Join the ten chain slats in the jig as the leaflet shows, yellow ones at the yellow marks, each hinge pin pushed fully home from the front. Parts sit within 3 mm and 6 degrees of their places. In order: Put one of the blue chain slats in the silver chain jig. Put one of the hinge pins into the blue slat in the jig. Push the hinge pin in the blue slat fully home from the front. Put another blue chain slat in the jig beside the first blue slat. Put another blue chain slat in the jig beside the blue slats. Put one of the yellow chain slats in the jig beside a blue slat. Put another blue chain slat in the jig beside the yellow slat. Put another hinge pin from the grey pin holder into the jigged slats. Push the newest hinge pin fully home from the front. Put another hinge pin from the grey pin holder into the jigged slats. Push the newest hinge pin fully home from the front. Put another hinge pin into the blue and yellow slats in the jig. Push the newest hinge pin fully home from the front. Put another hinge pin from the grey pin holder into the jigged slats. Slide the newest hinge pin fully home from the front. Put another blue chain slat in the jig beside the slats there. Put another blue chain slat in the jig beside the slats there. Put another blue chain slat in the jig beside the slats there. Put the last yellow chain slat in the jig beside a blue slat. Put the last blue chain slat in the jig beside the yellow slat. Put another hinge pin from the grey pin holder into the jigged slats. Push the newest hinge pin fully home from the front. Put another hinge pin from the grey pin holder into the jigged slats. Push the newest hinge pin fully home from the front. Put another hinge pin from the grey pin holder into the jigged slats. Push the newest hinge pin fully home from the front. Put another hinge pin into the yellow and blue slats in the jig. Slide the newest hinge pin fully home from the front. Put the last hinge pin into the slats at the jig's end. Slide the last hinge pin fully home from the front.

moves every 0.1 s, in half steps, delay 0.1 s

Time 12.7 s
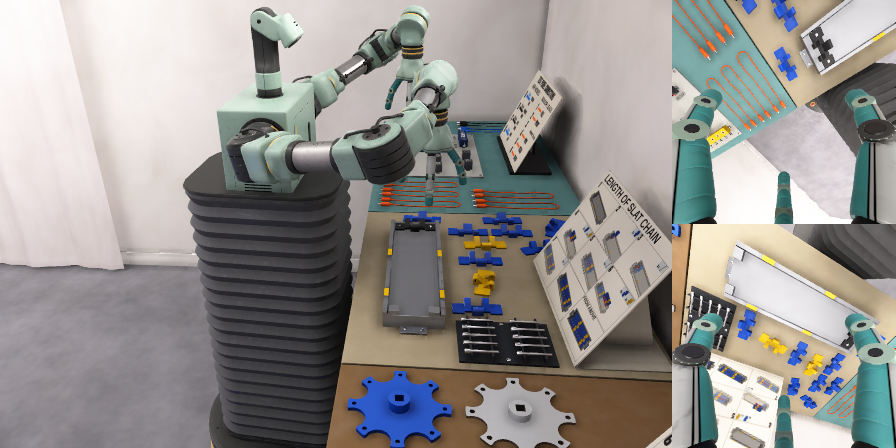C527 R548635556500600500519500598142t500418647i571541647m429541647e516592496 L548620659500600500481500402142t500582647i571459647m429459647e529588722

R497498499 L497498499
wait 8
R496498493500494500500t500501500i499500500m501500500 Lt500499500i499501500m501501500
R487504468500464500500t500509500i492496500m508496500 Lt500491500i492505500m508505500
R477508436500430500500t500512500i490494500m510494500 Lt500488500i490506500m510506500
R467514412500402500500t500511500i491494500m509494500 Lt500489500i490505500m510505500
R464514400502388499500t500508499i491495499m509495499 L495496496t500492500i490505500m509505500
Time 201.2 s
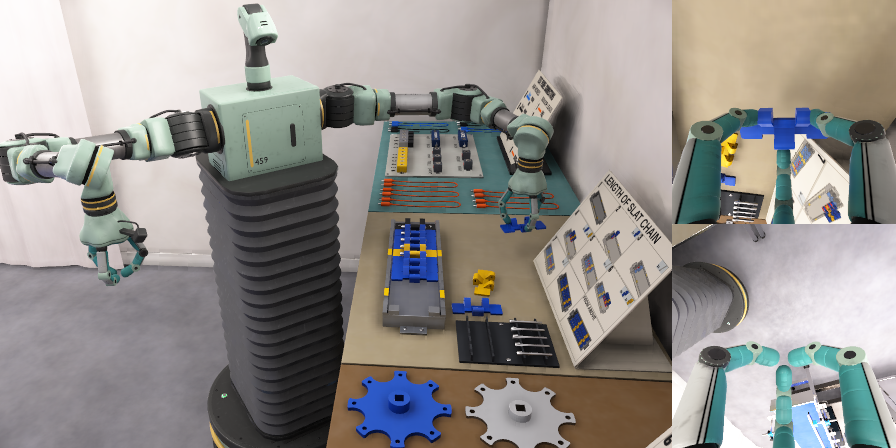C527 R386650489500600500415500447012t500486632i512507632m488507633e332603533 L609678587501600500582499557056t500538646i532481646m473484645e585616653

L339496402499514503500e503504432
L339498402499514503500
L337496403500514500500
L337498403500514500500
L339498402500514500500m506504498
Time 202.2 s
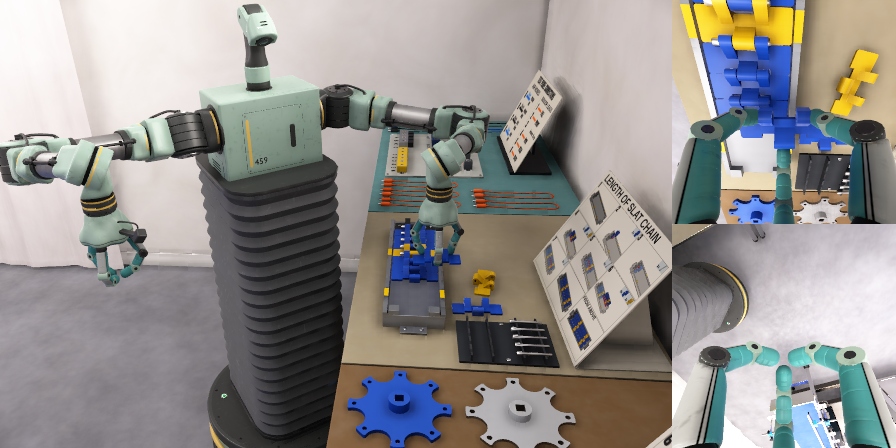C527 R386650489500600500415500447012t500486632i512507632m488507633e332603533 L546679549500600501591499541056t500539646i533482646m473484646e579621611

L432534462
L470530486
L492520498i485516494m504503499
L501508502498500501500
hold
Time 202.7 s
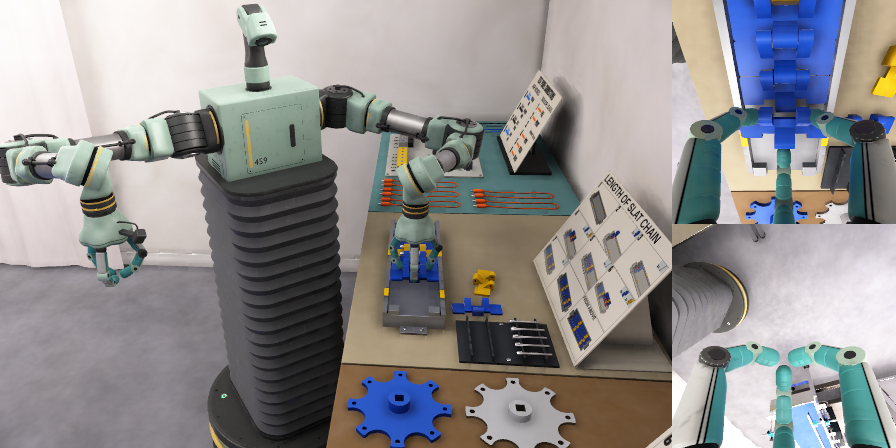C527 R386650489500600500415500447012t500486632i512507632m488507633e332603533 L538684544500600501592499539056t500539646i533482646m473484646e574625604

hold
hold
hold
hold
L501498506
L503498505
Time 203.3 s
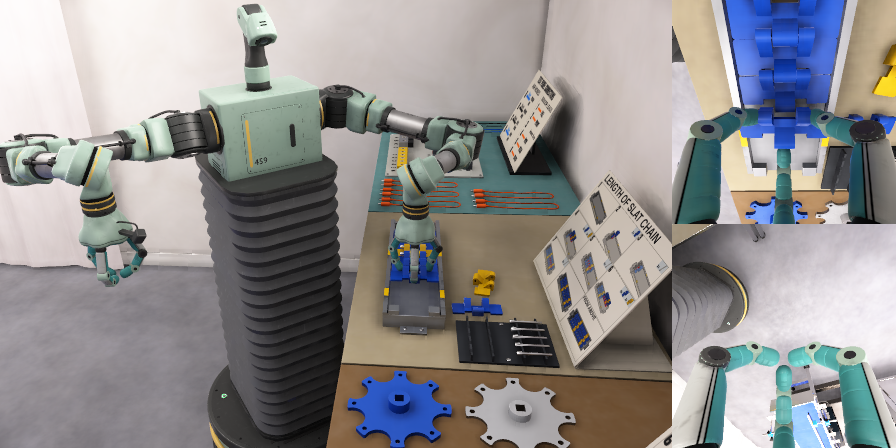C527 R386650489500600500415500447012t500486632i512507632m488507633e332603533 L538684543500600501592500539056t500539646i533482646m473484646e574625604

L503498505
hold
hold
Lm504504499
hold
hold
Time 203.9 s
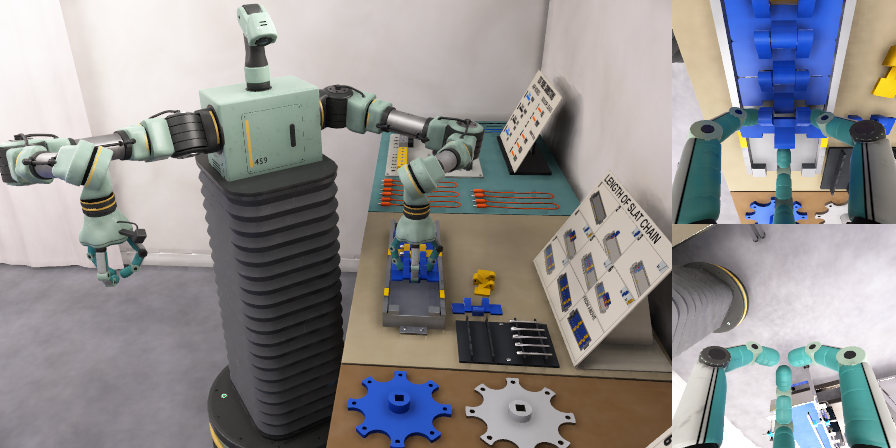C527 R386650489500600500415500447012t500486632i512507632m488507633e332603533 L538685544500600501592500539056t500539646i533482646m473484646e575625604

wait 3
L500498504496500500500
L500500504487498501500
L500504504485498502500
L500506504488498503500
L501508502
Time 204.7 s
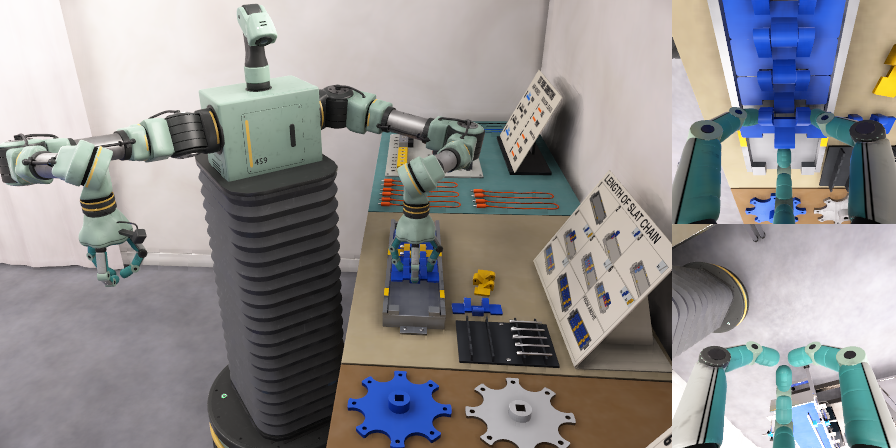C527 R386650489500600500415500447012t500486632i512507632m488507633e332603533 L538685544499600495592502539056t500539646i533482646m473484646e576627607

L502512503
L501512502
L501512502
L499512503
L500512504
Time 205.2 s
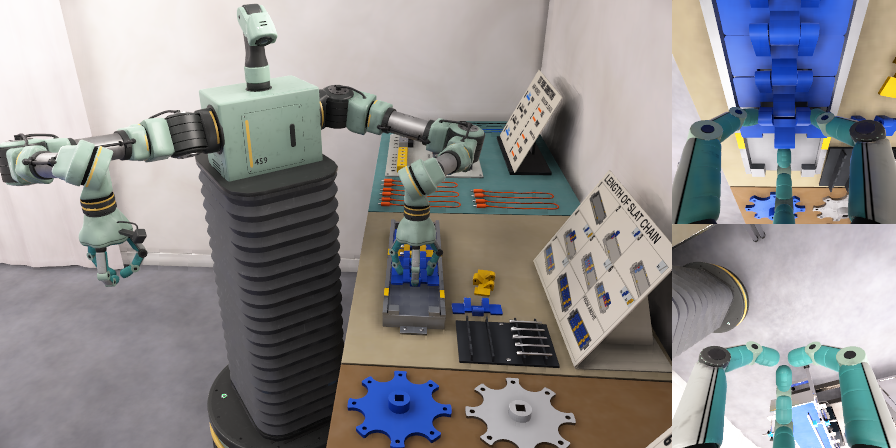C527 R386650489500600500415500447012t500486632i512507632m488507633e332603533 L538688544499600493592504539056t500539646i533482646m473484646e576629608

L500512504
L500512504
L501510502
hold
L501502502
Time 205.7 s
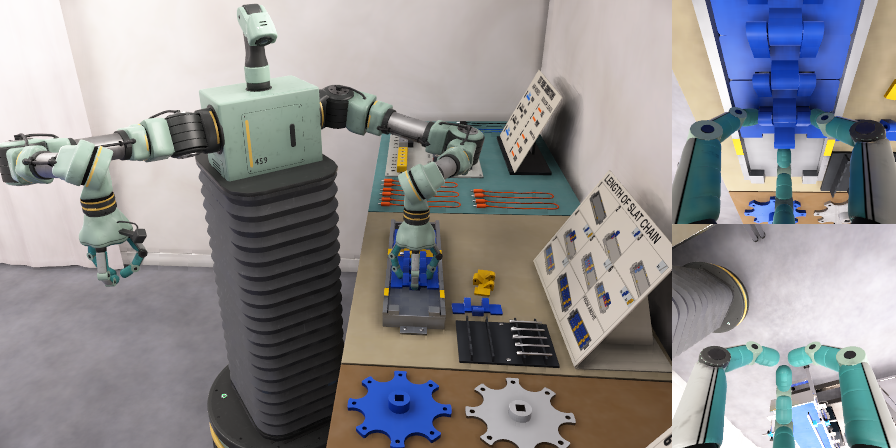C527 R386650489500600500415500447012t500486632i512507632m488507633e332603533 L538690544499600493592504539056t500539646i533482646m473484646e576630608

hold
hold
Lt500493499i492508498m502502499
Lt500501500i499500500m501500500
Lt500502500i501499500m499499500
Lt500502500i502499500m497499500
